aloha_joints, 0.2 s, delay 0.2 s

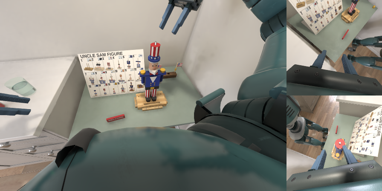R joints 121 67 -95 84 -45 104 -69, 417 -320 454, -9 56 -83, 98 17 1, 53. L joints 114 67 -116 102 -54 63 -56, 461 250 283, 10 -56 -82, -99 -16 -1, 51. Torso joints 394. Base. Head -29 52. Camera 95 -37 575, 55 -30 -78, -48 -88 0
[1.998, 1.176, -2.022, 1.779, -0.935, 1.108, -0.985, 0.46, 2.105, 1.163, -1.657, 1.466, -0.786, 1.824, -1.210, 0.48, 0.394, 0.000, 0.000, 0.000, -0.500, 0.901]

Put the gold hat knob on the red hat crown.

[1.997, 1.176, -2.022, 1.779, -0.935, 1.106, -0.985, 0.46, 2.104, 1.161, -1.657, 1.464, -0.786, 1.824, -1.210, 0.48, 0.394, 0.027, 0.057, -0.189, -0.500, 0.901]
